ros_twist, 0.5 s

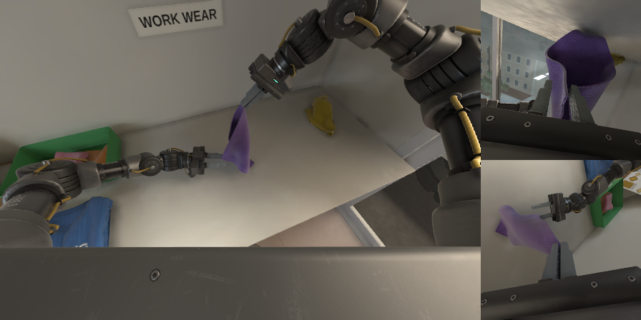R 530 -18 365, -2 64 -77, -13 76 64, 2. L 494 74 112, 7 -99 -10, 100 7 0, 29. Base. Head 0 56. Camera 121 0 666, 56 0 -83, 0 -100 0

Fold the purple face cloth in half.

right_twist: {linear: {x: 0.000, y: 0.000, z: 0.000}, angular: {x: 0.00, y: 0.00, z: 0.00}}
right_gripper: {position: 0.004}
left_twist: {linear: {x: 0.014, y: -0.005, z: 0.009}, angular: {x: 0.00, y: 0.00, z: 0.00}}
left_gripper: {position: 0.000}
cmd_vel: {linear: {x: 0.000, y: 0.000}, angular: {z: 0.000}}
head: {pan: 0.00, tilt: 0.00}
